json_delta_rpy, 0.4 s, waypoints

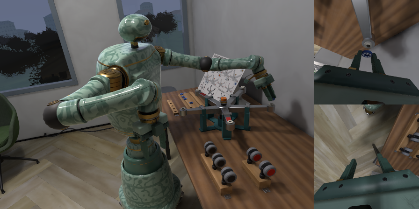R 371 -442 300, 0 0 -100, 42 91 0, 63. L 728 243 215, 46 -21 -86, 42 91 0, 29. Base. Camera 684 -954 737, -44 80 -41, 90 42 -13

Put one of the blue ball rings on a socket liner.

{"right": {"position": {"x": -0.3, "y": -0.1, "z": 0.1}}, "left": {"position": {"x": -0.1, "y": 0.6, "z": -11.0}, "rotation": {"roll": 0.0, "pitch": 0.0, "yaw": -0.1}, "grip": 0.00}, "base": {"forward": 0.1, "left": 0.0, "turn_left": 0.0}}
